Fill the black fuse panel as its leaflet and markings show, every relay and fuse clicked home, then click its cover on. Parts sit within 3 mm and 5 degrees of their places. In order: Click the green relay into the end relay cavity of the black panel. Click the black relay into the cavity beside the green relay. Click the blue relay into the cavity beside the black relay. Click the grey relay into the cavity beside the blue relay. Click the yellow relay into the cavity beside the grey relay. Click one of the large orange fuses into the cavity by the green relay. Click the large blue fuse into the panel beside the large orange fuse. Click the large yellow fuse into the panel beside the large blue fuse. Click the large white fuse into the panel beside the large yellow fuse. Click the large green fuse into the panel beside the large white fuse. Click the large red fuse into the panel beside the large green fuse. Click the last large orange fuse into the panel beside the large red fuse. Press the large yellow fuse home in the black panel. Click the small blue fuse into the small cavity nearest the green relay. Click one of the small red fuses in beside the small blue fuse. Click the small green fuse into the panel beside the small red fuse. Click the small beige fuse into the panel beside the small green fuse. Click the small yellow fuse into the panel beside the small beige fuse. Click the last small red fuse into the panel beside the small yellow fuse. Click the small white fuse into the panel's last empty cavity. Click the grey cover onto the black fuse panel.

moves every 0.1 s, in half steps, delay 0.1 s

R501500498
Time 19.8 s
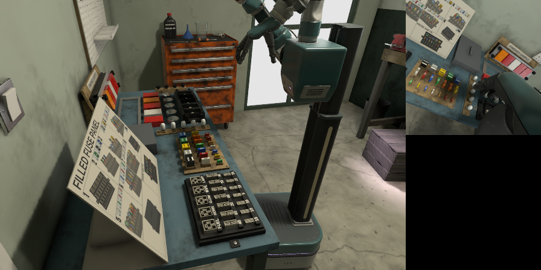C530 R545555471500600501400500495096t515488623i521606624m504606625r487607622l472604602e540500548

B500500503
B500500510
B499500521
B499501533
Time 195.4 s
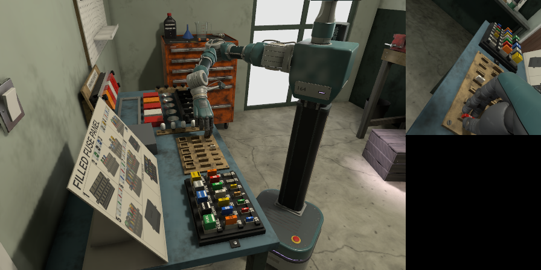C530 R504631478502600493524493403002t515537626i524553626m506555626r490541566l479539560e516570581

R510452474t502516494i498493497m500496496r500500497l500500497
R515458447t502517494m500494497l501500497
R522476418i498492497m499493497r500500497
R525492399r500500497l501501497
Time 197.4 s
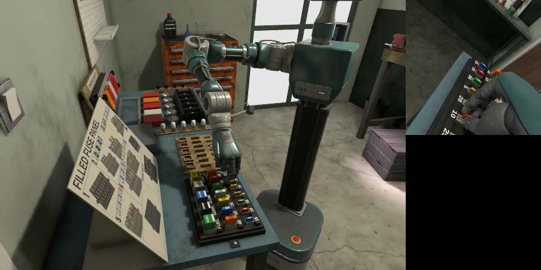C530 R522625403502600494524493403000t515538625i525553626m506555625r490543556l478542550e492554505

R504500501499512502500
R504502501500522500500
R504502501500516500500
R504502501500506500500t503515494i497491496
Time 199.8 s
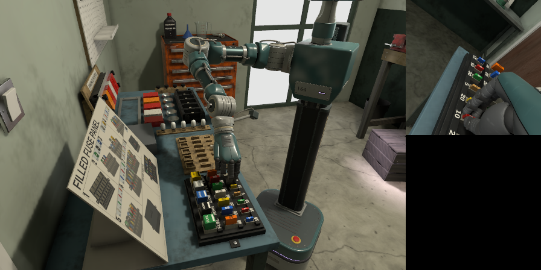C530 R522628402502600493513493401000t514539624i523553626m505554625r490543556l478542550e493555504

Ri500501500m500501500
Rt500499500i499502500m500502500
Rt500499500m500502500
Rt500498500i500503500m500503500
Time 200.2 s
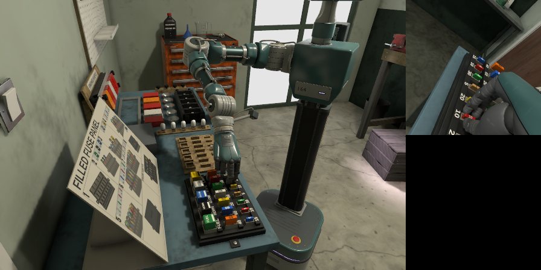C530 R522628403501600493513493401004t514536625i523555626m505556626r490543556l478542550e492555504

Rt500495500i500508500m500505500r500499504l501498502
Rt500496500i501506500m501504500l500498505
Rt501498500r500498507l500499504
Rl500499506
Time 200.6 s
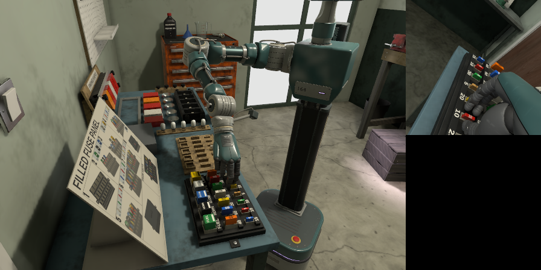C530 R522628403501600493513493401014t514532625i523561626m505561626r490542559l478540554e492555504

Rr499500503
Ri500500499r500500502l501499504
Rr500500502
hold
Rr500500502
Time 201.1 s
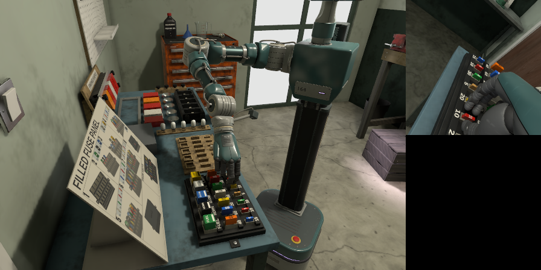C530 R522628403501600493513493401014t515532624i523561625m506561626r490541565l479539559e492555504

R504492501
R504480501
R496478507500494500500
R484488518500484500500e497494521
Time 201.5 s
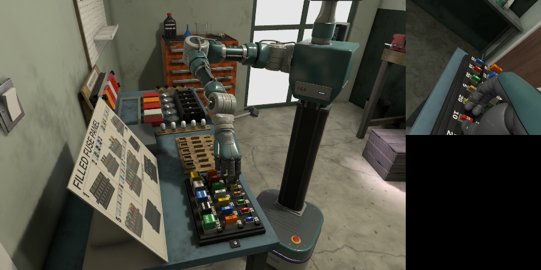C530 R522625403501600493514493401014t515532624i523561625m506561626r490541566l479539559e492554504

R483500520500482500500e497500519
R494506510
R502510504
R503510503
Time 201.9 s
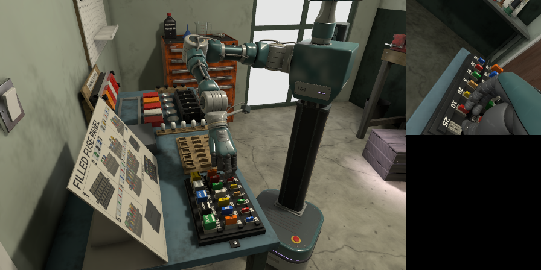C530 R519625406502600493523493403014t515532624i523561625m506561626r490541566l479539559e492554508

R502510504
R502516504
R500518503502500501500i501500501
hold
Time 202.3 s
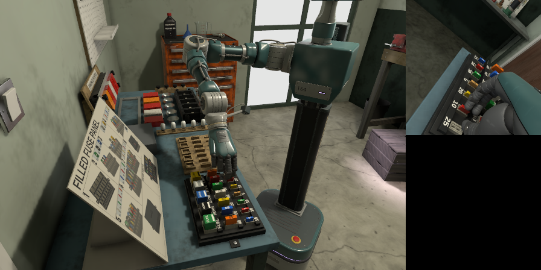C530 R519626406503600492523492403014t515532624i523561625m506561626r490541566l479539559e492555508

R502512504
R503502503
R504492501
R504484501i500501500
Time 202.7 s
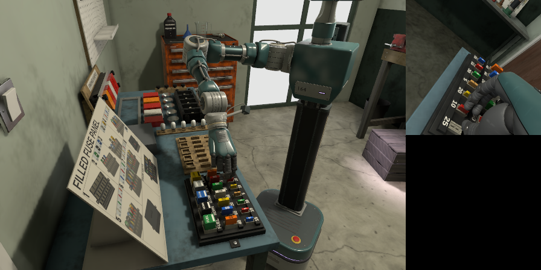C530 R519626406502600493523493403014t515532624i524561626m506561626r490541566l479539559e492555508

R504482501
hold
hold
hold
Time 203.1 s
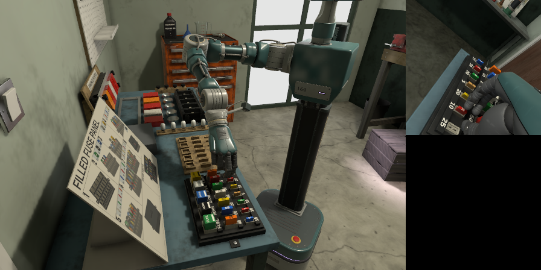C530 R519623406502600493523493403014t515532624i524562626m506561626r490541566l479539559e492554509

R501496517i500499500
R498494536
R495496554
R492498567
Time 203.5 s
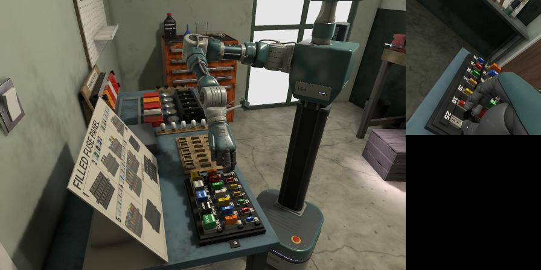C530 R518623411502600493523493403014t515532624i524561626m506561626r490541566l479539559e491554512

R487498579e499506579
R487500587e504508589
R487500590e509516599
R486500592e516520597
